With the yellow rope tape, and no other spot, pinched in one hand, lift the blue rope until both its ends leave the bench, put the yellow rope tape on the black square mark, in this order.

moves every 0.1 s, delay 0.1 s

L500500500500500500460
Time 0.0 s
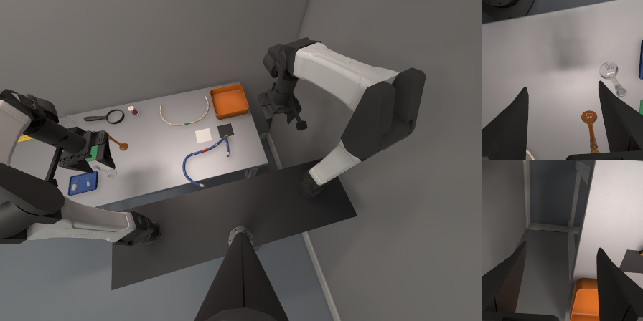C569 R536629337499600499403499474075 L380630291500600499403499474075

L507500503501500500460
L518501509501501500461
L531502514502502500500
L542503519502504500500
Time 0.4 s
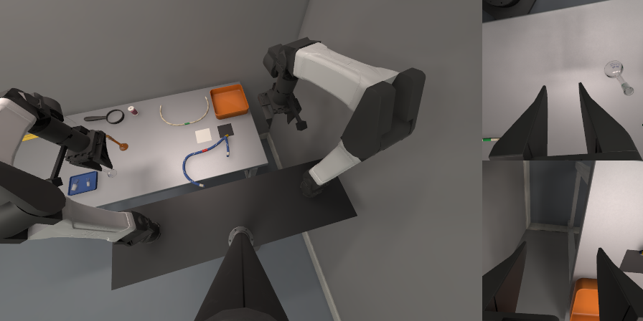C569 R536629337499600499403499474075 L384630294500600499403500475034

L549504524502505500500
L551506528501505499500
L551508527500505499500
L553509527500505499500
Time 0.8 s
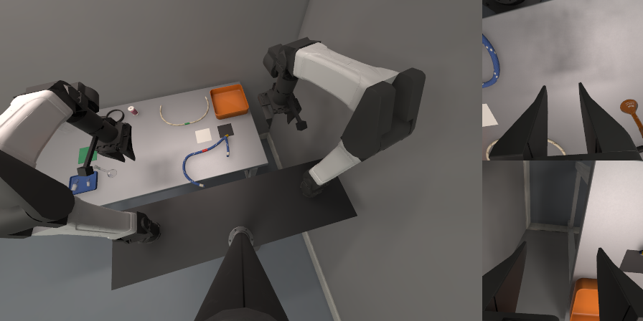C569 R536629337499600499403499474075 L403632303500600501402501481034

L552508527501505500500
L553507528501506500500
L553507529501506500500
L553507528501506500500
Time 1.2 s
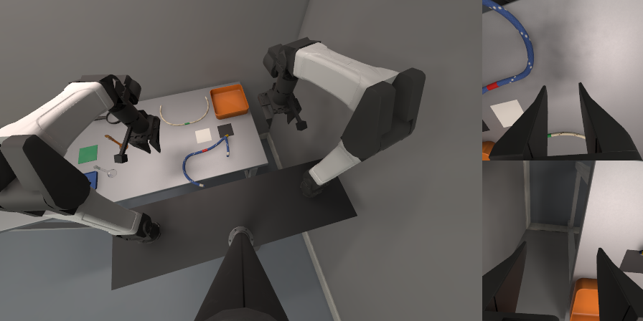C569 R536629337499600499403499474075 L423635313501600501401501488034

L552508526501507500500
L552509525501507500500
L551510524500508501500
L550511524500508501500
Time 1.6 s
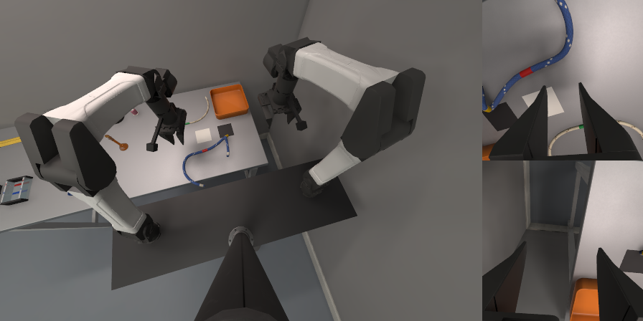C569 R536629337499600499403499474075 L443638323502600503400502497034

L551512524501509501500
L551514524501509501500
L550516523501511501500
L549519523501513500500
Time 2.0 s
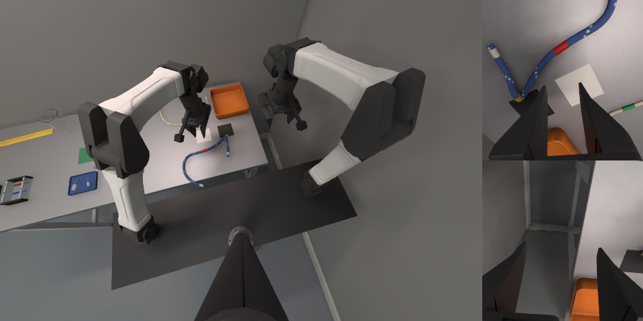C569 R536629337499600499403499474075 L463642333502600506400502509034

L545522520501515500500
L539524516501516500500
L528525509500515501500
L516523504500512501500
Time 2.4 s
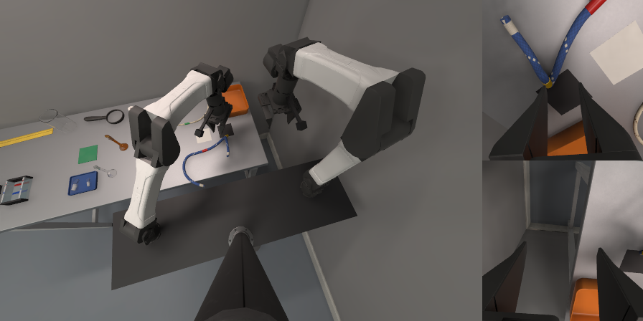C569 R536629337499600499403499474075 L479650342505600509404502528034

L507517499499508501500
L503510498499505500500
hold
hold
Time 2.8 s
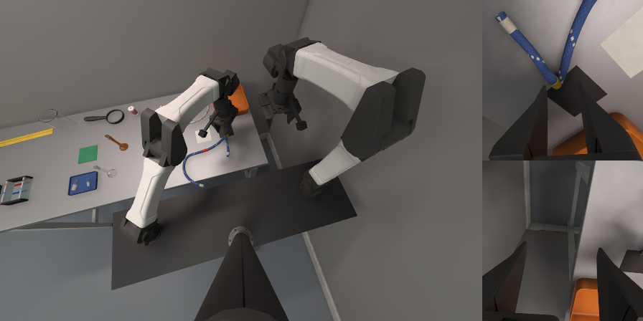C569 R536629337499600499403499474075 L482653343506599509407502537034

L501506498498500501496
L507509500
L513513504499500500500
L513518504500500500500
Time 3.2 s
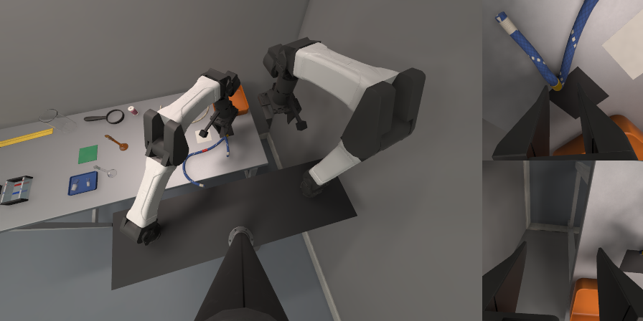C569 R536629337499600499403499474075 L484655343505600508407502537030

L509521501
L505520500
L503519499
L501518498
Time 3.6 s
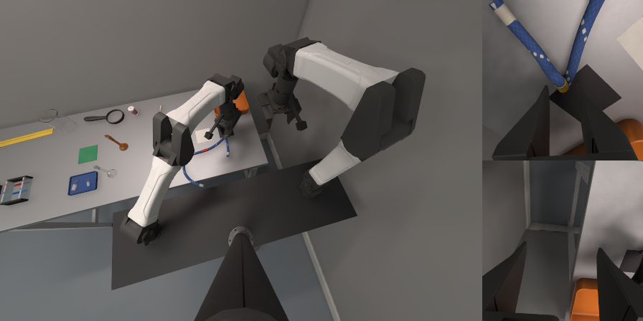C569 R536629337499600499403499474075 L487660345506599509407502537030

L500517497
hold
hold
hold
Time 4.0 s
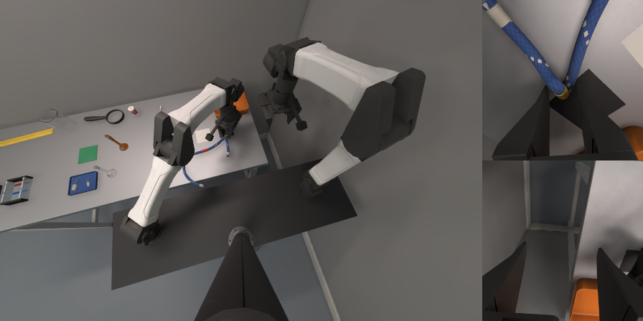C569 R536629337499600499403499474075 L487663345506599509407502537030

L501508497499500501470
hold
L500507498
L500507498
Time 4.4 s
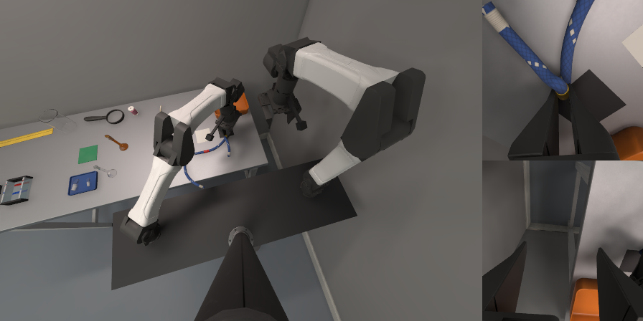C569 R536629337499600499403499474075 L487663345506599509407502537012

hold
hold
hold
hold
L496490498501499501500
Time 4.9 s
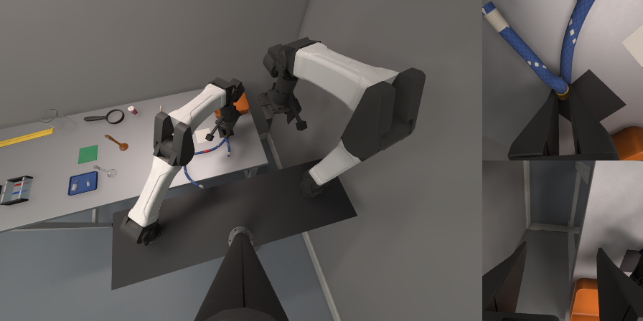C569 R536629337499600499403499474075 L487663344506599509407502537012

L491473498503498500500
L484457495507498499500
L478447496513497497500
L469442496516497497500
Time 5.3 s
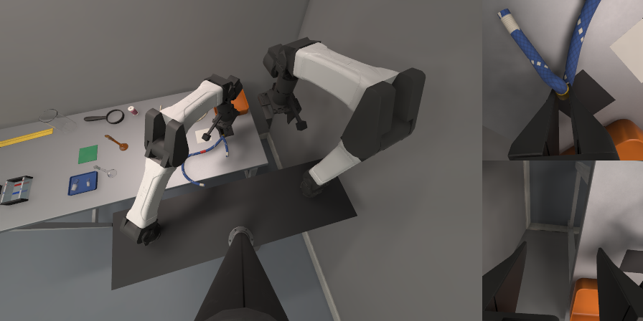C569 R536629337499600499403499474075 L482655342505599512407500536012

L464442495516497497500
L460448492515497498500
L460455488513497499500
L460457486512497499500
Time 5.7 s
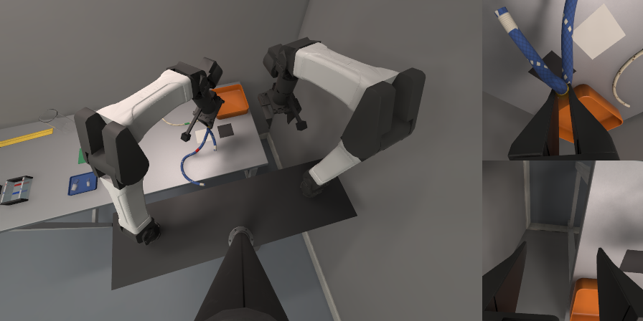C569 R536629337499600499403499474075 L469634340507594533405497531012

L461455487512497499500
L460452488513496499500
L461451488513496499500
L464451488513497498500
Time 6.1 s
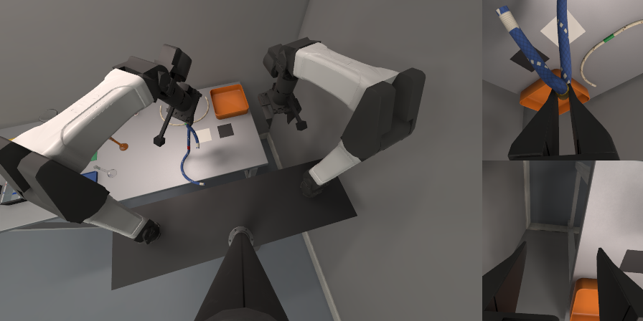C569 R536629337499600499403499474075 L454617335506588547404493526012

L465450487513498498500
L466448487513497498500
L468447489514497498500
L469444490514497497500
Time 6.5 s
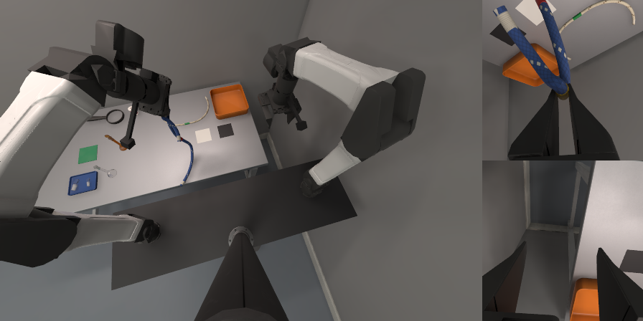C569 R536629337499600499403499474075 L441598331506578562402492520012

L471440490516497497500
L473437490517496498500
L476437491517496498500
L479439493516496498500
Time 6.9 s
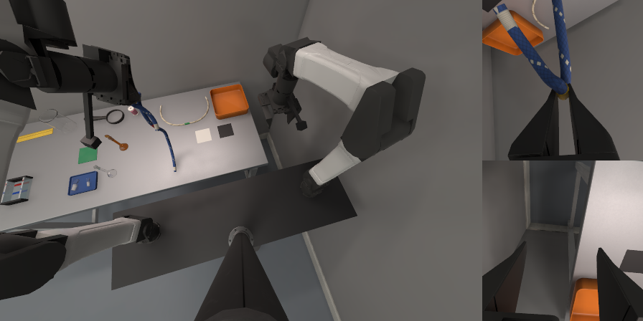C569 R536629337499600499403499474075 L430577328504565576401491513012

L482441495515496498500
L486443497514496498500
L490448499513496498500
L495458500511496498500
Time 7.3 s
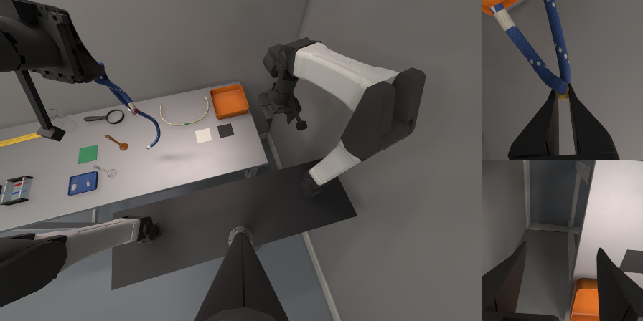C569 R536629337499600499403499474075 L423555327501549587401492506012

L499469500508498498500
L499483501
L500492501
hold
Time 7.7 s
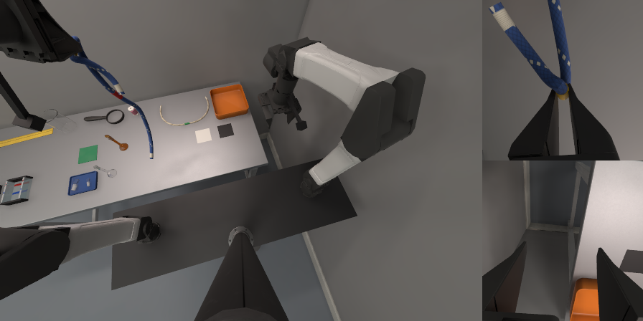C569 R536629337499600499403499474075 L422545327500541591400493503012

hold
hold
hold
hold
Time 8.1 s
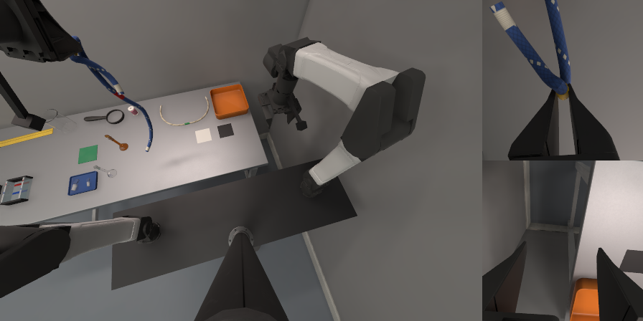C569 R536629337499600499403499474075 L423545327500541591400493503012

hold
hold
hold
hold
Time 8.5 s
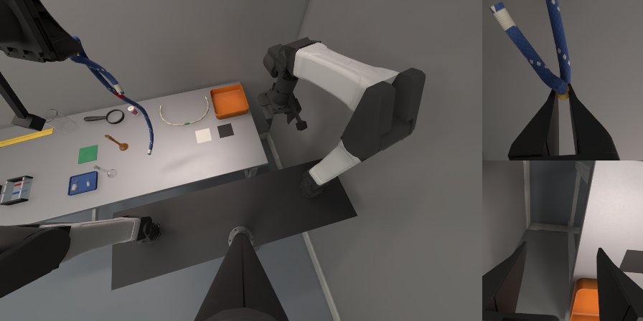C569 R536629337499600499403499474075 L423545327500541591400493503012

hold
hold
hold
hold
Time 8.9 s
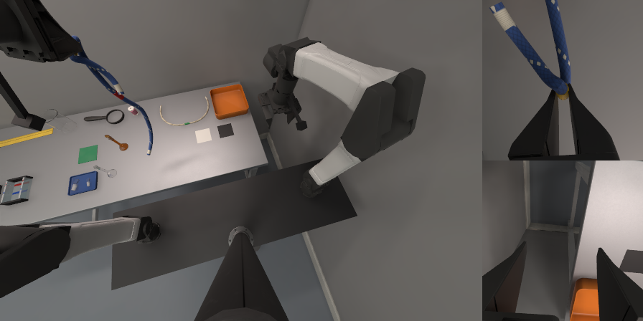C569 R536629337499600499403499474075 L423545327500541591400493503012

hold
hold
L502510500499499499500
L504525500497498498500
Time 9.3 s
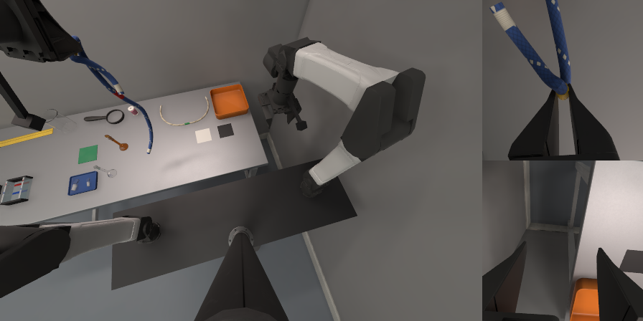C569 R536629337499600499403499474075 L423545327500541591400493503012

L507541502494497497500
L512549504492497497500
L516554506492496497500
L518556507492496497500
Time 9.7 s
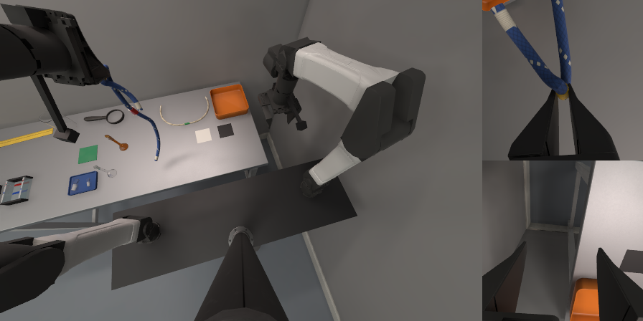C569 R536629337499600499403499474075 L426563328498551586400496499012

L519554510492496497500
L520554513491496498500
L524554514491497498500
L527557515491497498500
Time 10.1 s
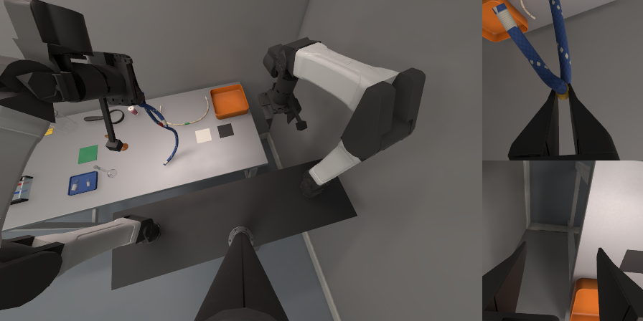C569 R536629337499600499403499474075 L433585332495562578400499495012

L530558515491496498500
L531556516491496498500
L534555516491496498500
L535554517491496498500
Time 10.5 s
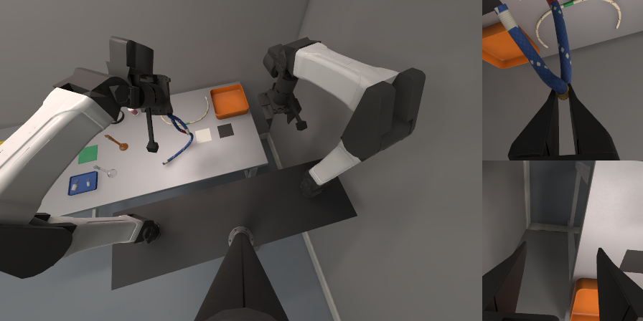C569 R536629337499600499403499474075 L445606337494571570401502490012

L536551517492497498500
L537550519492497497500
L540547521493497497500
L541546522493497497500
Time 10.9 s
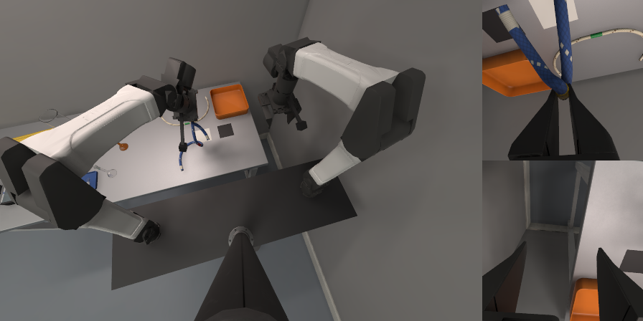C569 R536629337499600499403499474075 L458626343494580560401503485012

L541547519492497497500
L540548517491497498500
L536546514491497499500
L533544512492497499500
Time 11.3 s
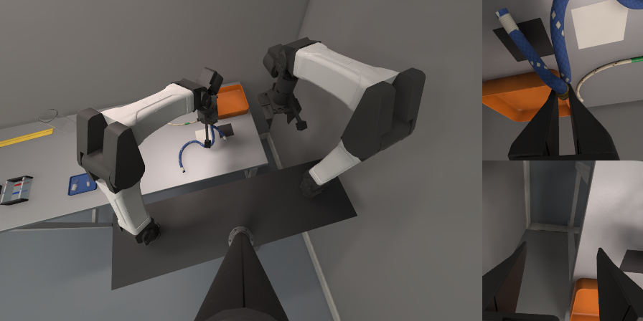C569 R536629337499600499403499474075 L474644351494585552402505481012

L527540509492498499500
L523537506492498499500
L518533504494499499500
L514529502495499499500
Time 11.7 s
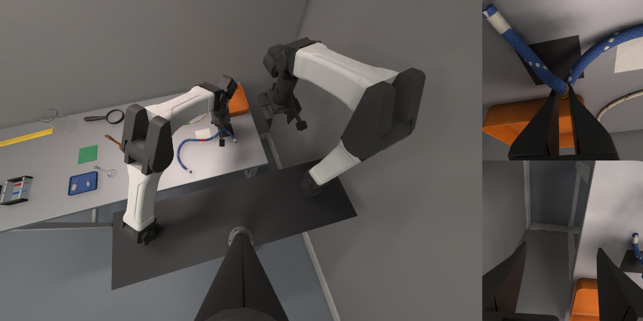C569 R536629337499600499403499474075 L483657356494589544403505477012

L509524500
L506521500
L504518498
hold
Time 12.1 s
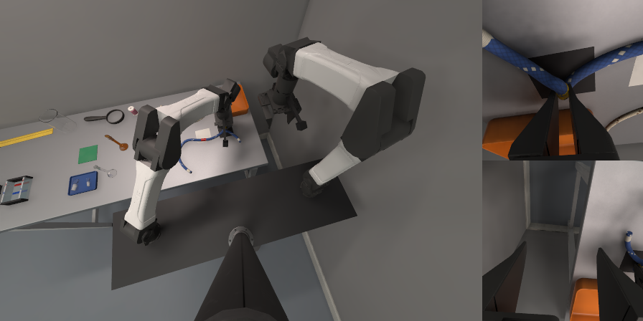C569 R536629337499600499403499474075 L485662356495590542403505477012

hold
L503519496
hold
L503518496498500500521
L503514496
L503511496
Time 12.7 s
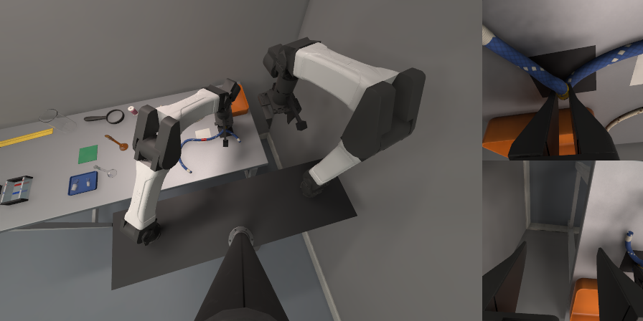C569 R536629337499600499403499474075 L485662357495590543403505477012

L502510496
hold
hold
hold
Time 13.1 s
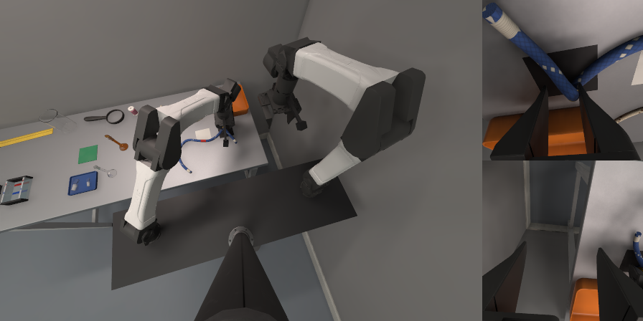C569 R536629337499600499403499474075 L485662357495590543403506477033

hold
hold
L501487494496502499500
L500464491495505498500
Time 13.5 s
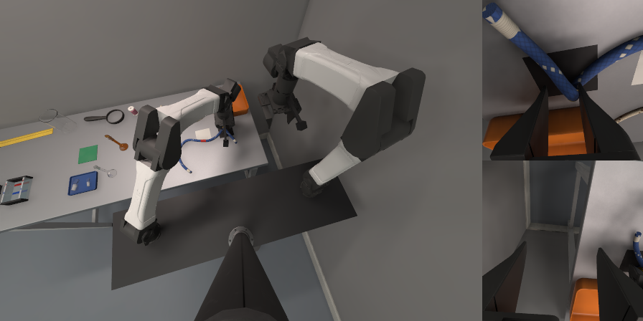C569 R536629337499600499403499474075 L485662357495590543403506477033

L498446484493508498500
L494437480492509497500
L487436475492508497500
L480442471493507497500
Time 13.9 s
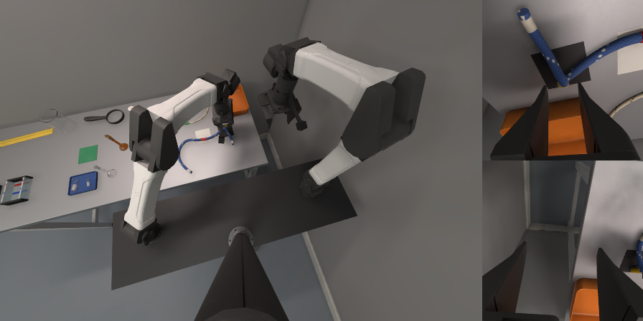C569 R536629337499600499403499474075 L484649350499595532401504485033

L477453470495506498500
L480466475496504498500
L487482483
L493493491498501500500
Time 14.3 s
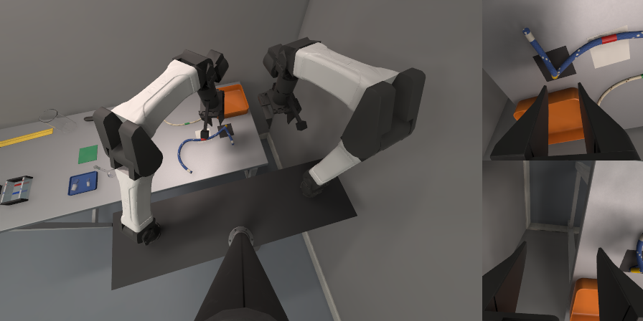C569 R536629337499600499403499474075 L477631340504597525400506493033

L497497496
hold
hold
hold
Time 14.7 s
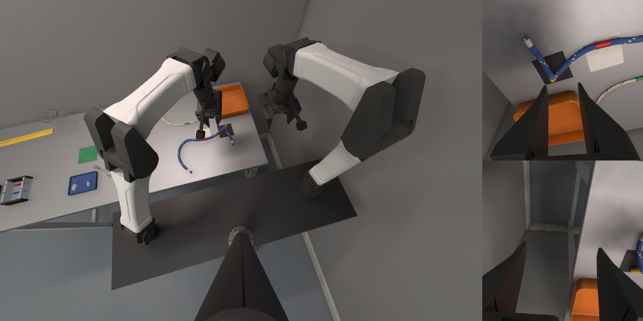C569 R536629337499600499403499474075 L476630338504597523400506493033

hold
hold
hold
hold
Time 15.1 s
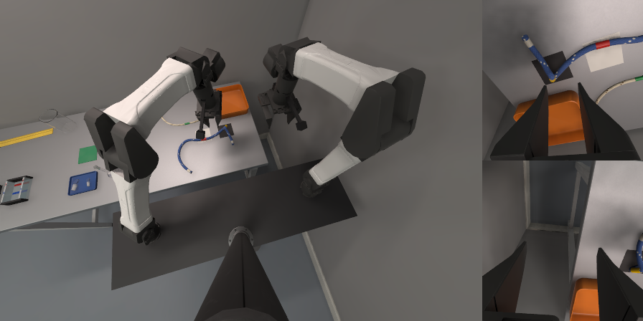C569 R536629337499600499403499474075 L476630338504597523400506493033

hold
hold
hold
hold
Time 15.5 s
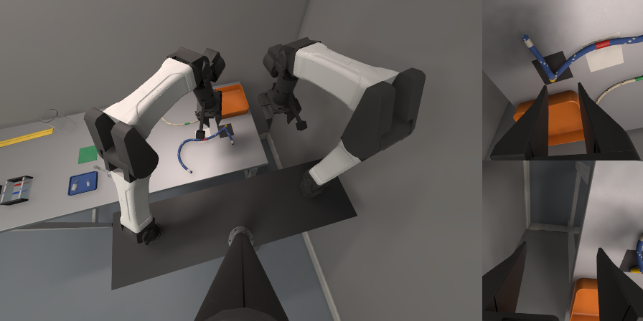C569 R536629337499600499403499474075 L476630338504597523400506493033

hold
hold
hold
hold
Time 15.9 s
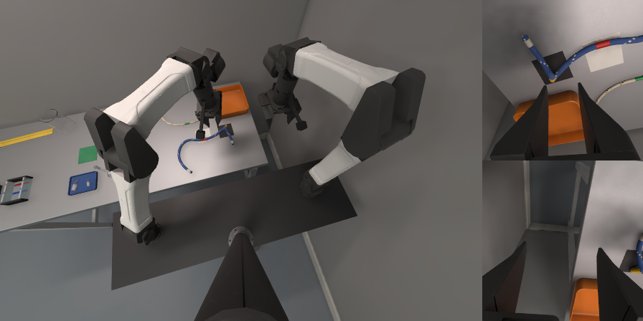C569 R536629337499600499403499474075 L476630338504597523400506493033

hold
hold
hold
hold
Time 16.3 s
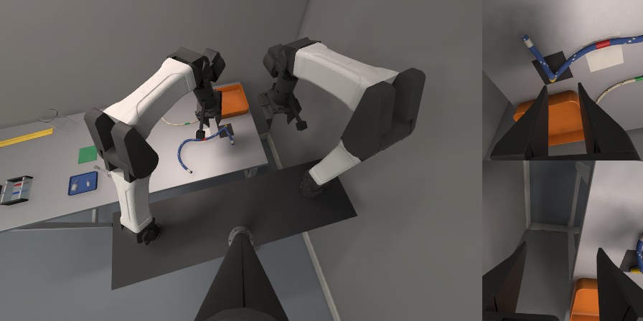C569 R536629337499600499403499474075 L476630338504597523400506493033

done
